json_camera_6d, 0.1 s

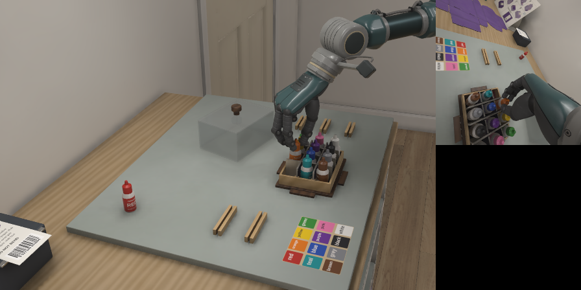R 159 -8 1031, 4 87 49, -92 22 -32, 12, tips 15 33 125, 24 59 126, 6 60 125, -10 41 61, -22 41 55. Base. Camera 596, -5 -87 -48
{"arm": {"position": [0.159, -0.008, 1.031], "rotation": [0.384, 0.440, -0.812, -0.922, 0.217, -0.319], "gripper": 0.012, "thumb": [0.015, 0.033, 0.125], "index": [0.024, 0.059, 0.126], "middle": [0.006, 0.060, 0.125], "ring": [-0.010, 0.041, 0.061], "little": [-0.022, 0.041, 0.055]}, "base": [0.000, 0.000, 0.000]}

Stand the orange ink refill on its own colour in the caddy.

{"arm": {"position": [0.160, 0.002, 1.037], "rotation": [0.384, 0.441, -0.811, -0.923, 0.216, -0.320], "gripper": 0.000, "thumb": [0.016, 0.037, 0.124], "index": [0.024, 0.057, 0.125], "middle": [0.006, 0.059, 0.125], "ring": [-0.010, 0.041, 0.061], "little": [-0.021, 0.040, 0.056]}, "base": [0.000, 0.000, 0.000]}
